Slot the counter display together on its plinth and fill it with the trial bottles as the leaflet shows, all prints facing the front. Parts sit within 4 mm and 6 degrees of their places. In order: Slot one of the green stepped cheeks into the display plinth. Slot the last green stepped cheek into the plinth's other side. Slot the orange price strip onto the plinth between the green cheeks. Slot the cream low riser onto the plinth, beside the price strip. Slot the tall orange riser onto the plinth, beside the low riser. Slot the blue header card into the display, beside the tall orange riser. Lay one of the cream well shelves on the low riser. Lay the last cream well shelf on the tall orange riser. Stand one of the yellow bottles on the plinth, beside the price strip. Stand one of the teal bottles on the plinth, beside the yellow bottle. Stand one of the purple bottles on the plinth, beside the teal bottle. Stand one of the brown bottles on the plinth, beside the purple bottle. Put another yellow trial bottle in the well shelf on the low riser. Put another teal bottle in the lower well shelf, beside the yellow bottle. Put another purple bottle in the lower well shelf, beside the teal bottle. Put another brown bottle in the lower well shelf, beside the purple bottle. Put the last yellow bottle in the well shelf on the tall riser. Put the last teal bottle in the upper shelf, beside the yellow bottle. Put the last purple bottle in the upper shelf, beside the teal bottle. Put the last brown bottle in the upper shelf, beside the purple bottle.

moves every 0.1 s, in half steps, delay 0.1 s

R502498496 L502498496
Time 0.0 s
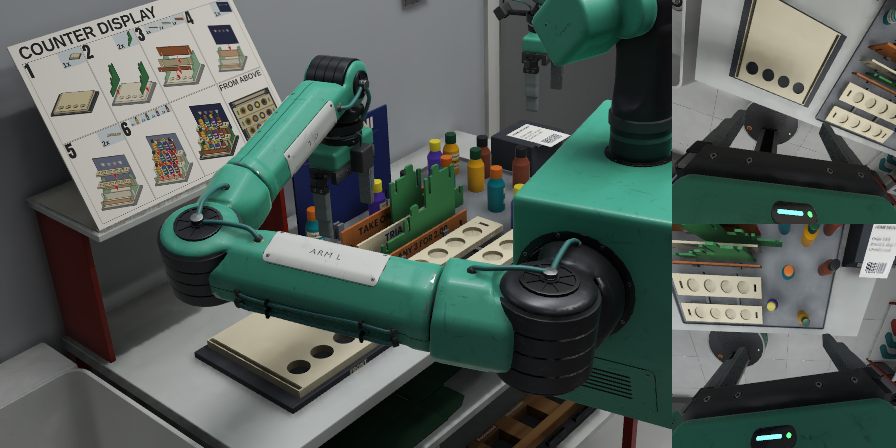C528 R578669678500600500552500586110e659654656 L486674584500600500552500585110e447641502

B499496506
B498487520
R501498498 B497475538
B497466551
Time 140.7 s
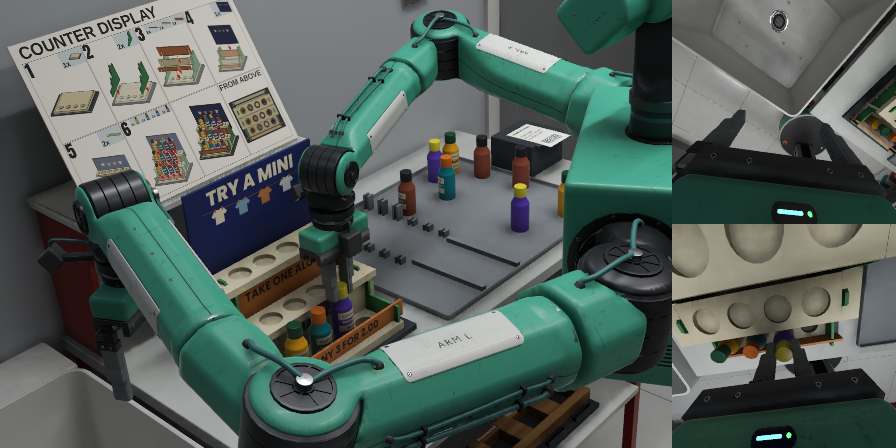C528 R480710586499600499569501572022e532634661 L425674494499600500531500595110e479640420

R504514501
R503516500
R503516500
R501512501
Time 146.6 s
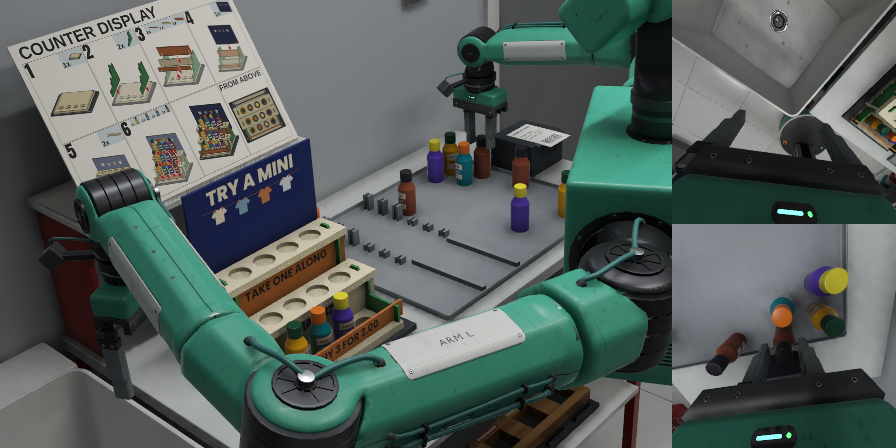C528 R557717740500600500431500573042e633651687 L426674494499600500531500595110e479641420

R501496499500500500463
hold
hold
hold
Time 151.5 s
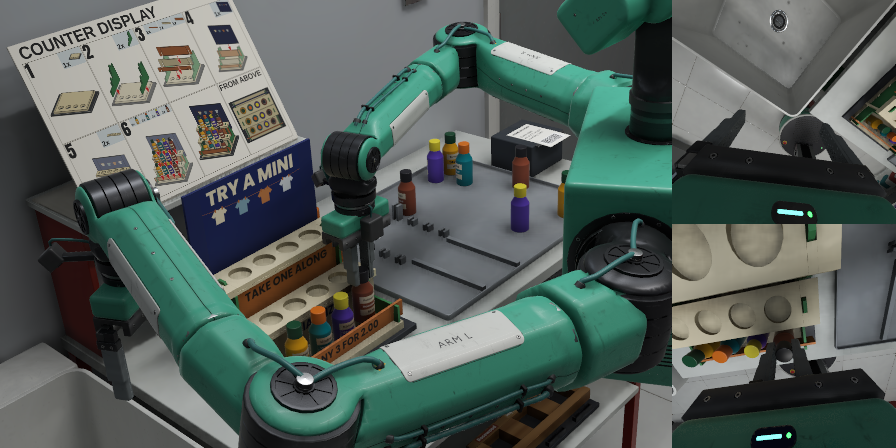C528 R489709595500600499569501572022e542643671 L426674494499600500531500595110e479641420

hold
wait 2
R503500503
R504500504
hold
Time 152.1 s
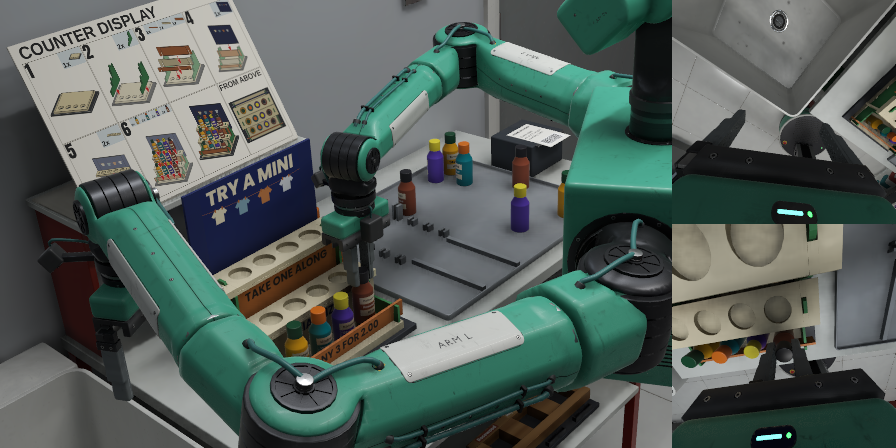C528 R489709596500600499569500572022e542643671 L425674494499600500531500595110e479641420

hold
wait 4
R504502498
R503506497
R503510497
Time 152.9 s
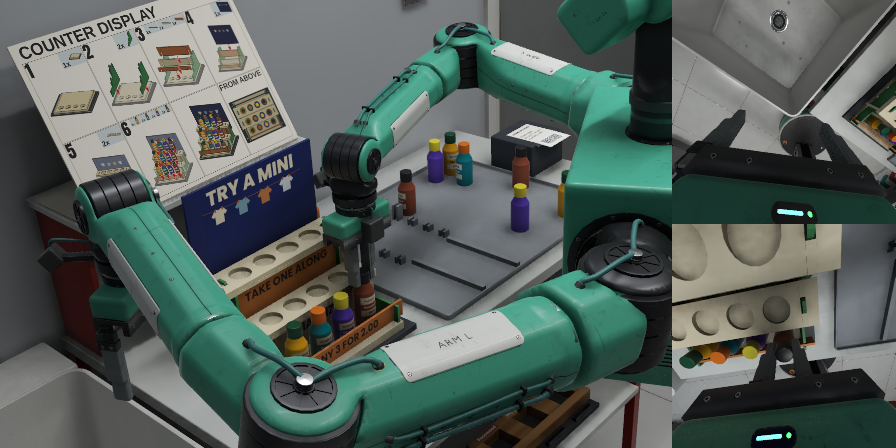C528 R490710596500600499569500572022e542643672 L426674494499600500531500595110e479641420

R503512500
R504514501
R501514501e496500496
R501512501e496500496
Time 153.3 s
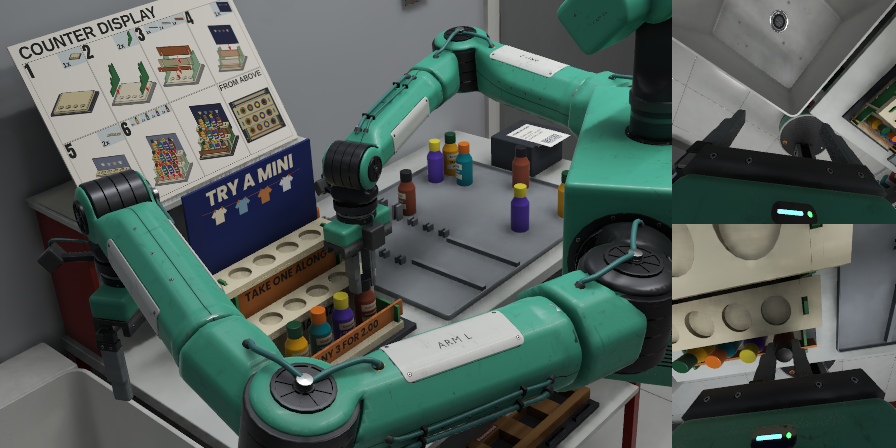C528 R490713595500600499569500572022e542645671 L425674494499600500531500595110e479641420

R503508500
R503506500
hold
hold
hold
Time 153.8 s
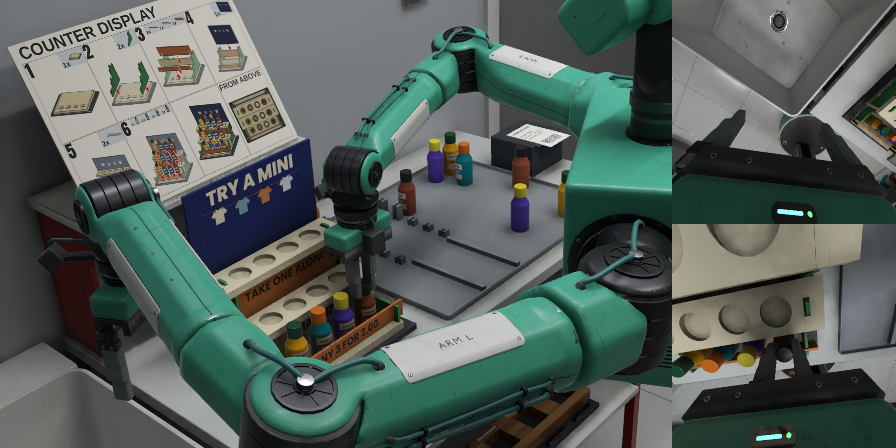C528 R490715595500600500569500572022e541645671 L426674494499600500531500595110e479641420

R503502500500500500512
hold
hold
R501498501
hold
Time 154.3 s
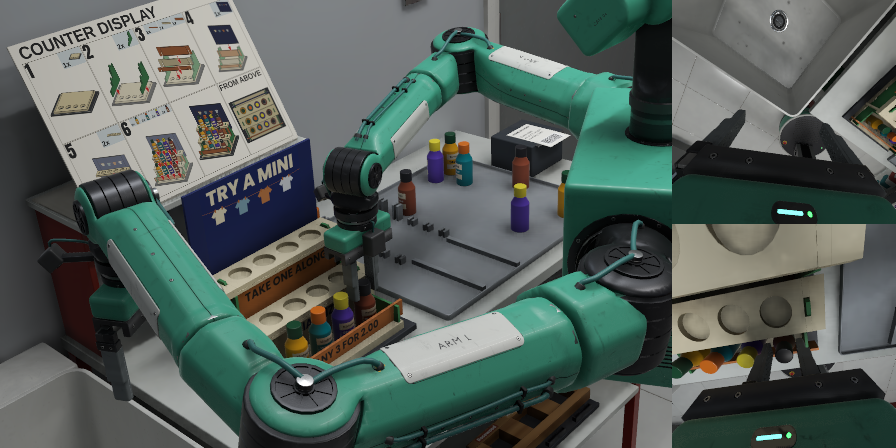C528 R490715595500600500569500572034e541645671 L425674494500600500531500595110e479641420

hold
hold
R503478500
R504458504
R509446522500504500500
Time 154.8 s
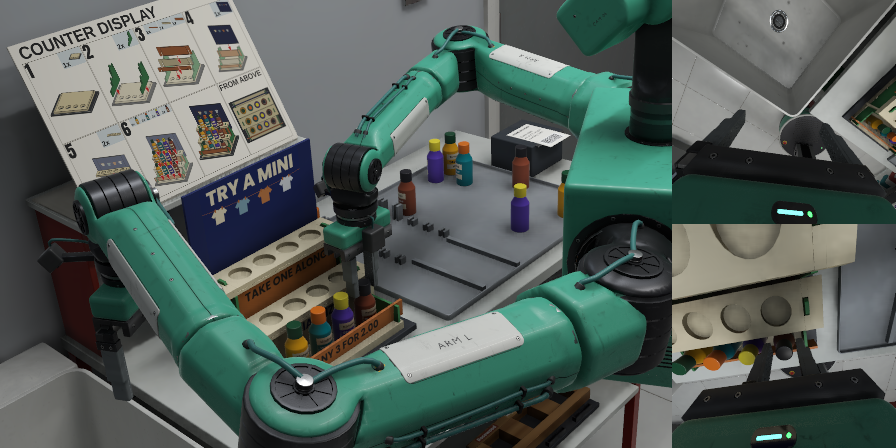C528 R490712595500600500569500572034e542644671 L425674494500600500531500595110e479641420

R515444545500506500500
R526454580500510500500
R540470609500516500500e596494556
R544482625500518500500e610500555
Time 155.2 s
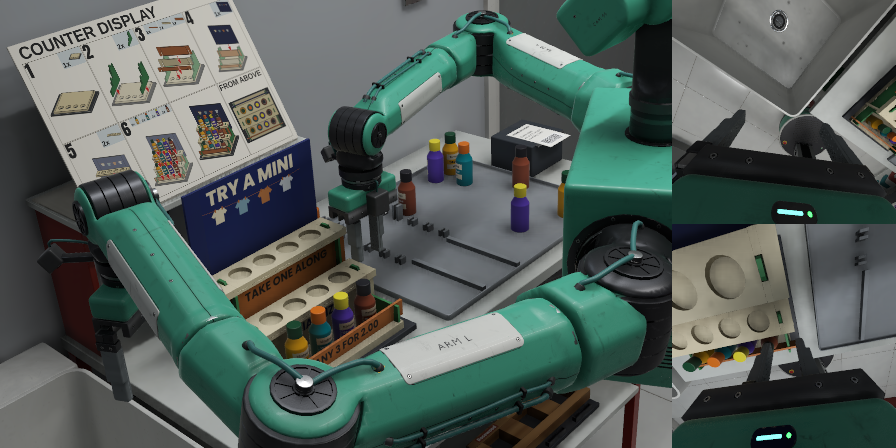C528 R494702608500600500574500567034e551640677 L425674494500600500531500595110e479641420

R544488628500518500503e611504545
R544494628500518500500e611514537
R541494628500518500500e610512530
R543498629501518499500
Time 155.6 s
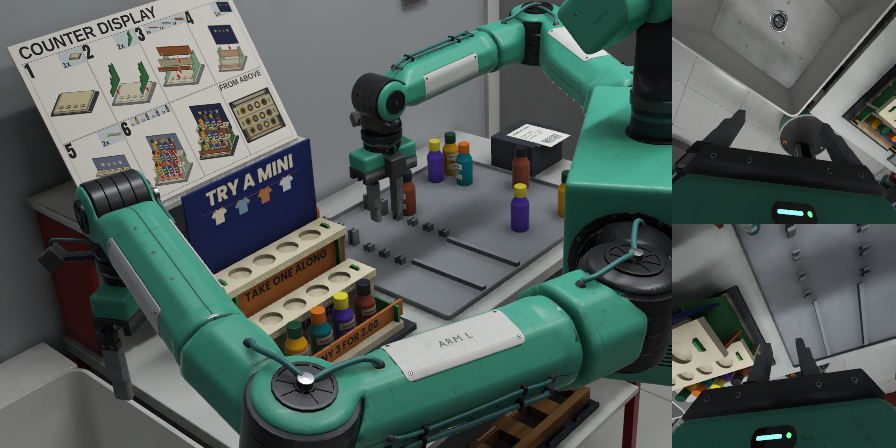C528 R503700636500600499582501557034e577641688 L426674494499600500531500595110e479641420

R546498629501518499505
R544498628503518500500
R543498626503518500500
R543498626501518499500
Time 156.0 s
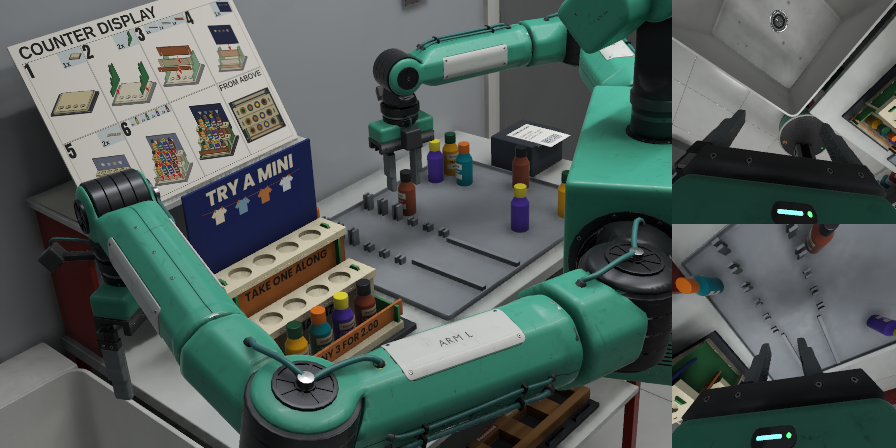C528 R513700665500600499589501545039e600645692 L426674494499600500531500595110e479640420

R543498626501520499500
R544498628503520500500
R543500626503518500503
R543500626501518501500
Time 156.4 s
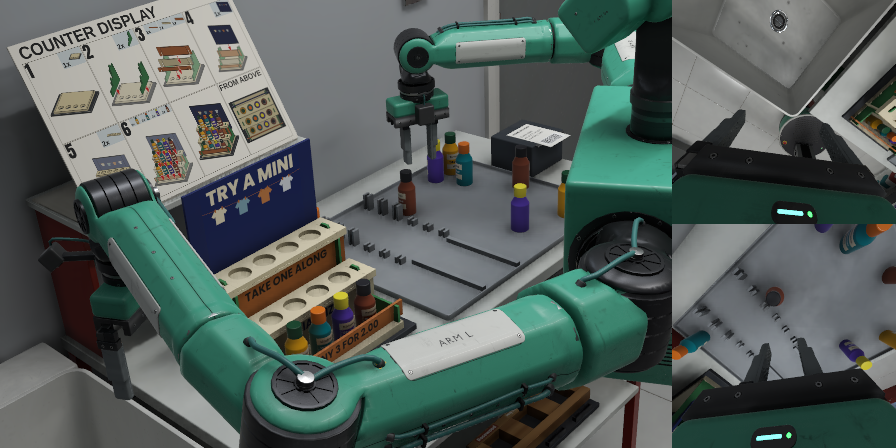C528 R522700692500600500595500532039e614648691 L426674494499600500531500595110e479640420

R541500628501518501500
R541500628501518499500
R541500625501518499500e494494500 Le499500504
R541504625503518500500e487492502
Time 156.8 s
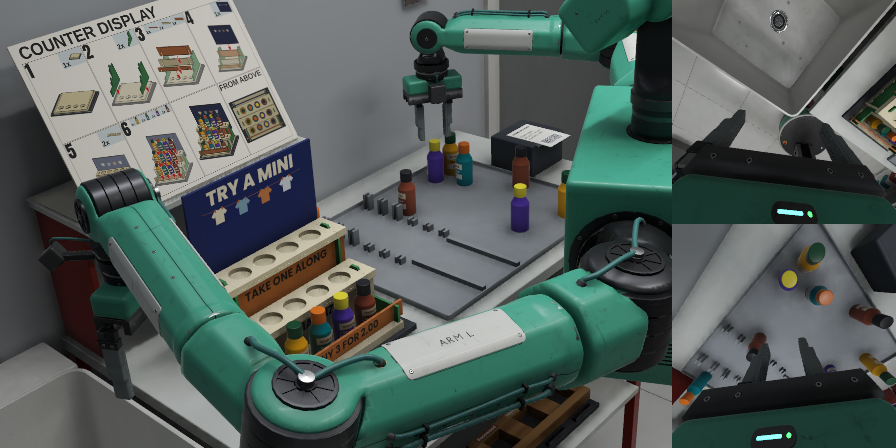C528 R531700720500600499598500518042e619649690 L426674494499600500531500595110e479640420

R537506621504518501500e477494503
R531516598503514500500
R523524572503510500500
R511530538503506500500
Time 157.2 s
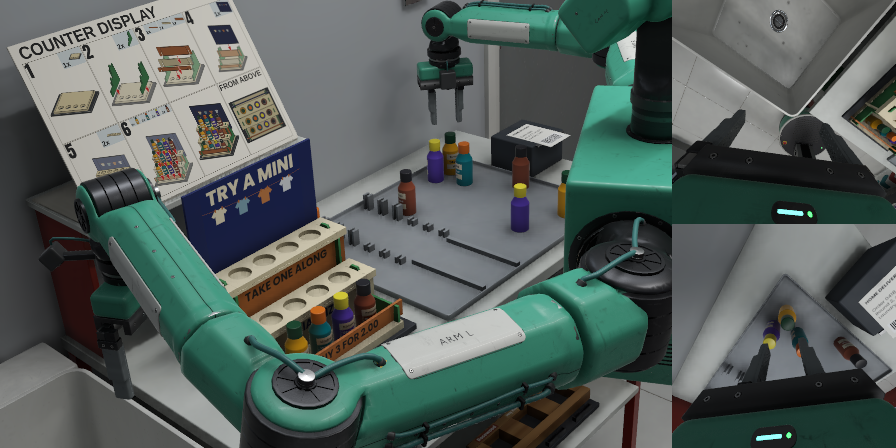C528 R540704744500600499600500507042e616648691 L426674494499600500531500595110e479640420

R503530511
R499518499
R500504497
hold
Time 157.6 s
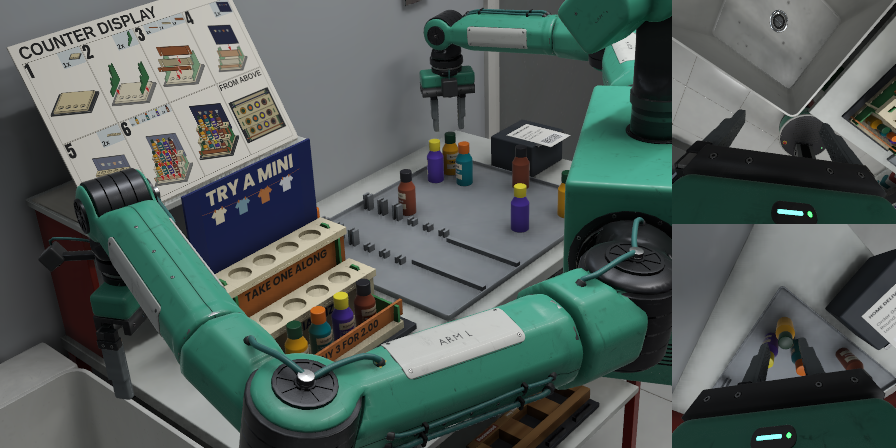C528 R540709748500600500600500505042e614649691 L426674494499600500531500595110e479640420

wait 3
R500496494
R498494493
hold
hold
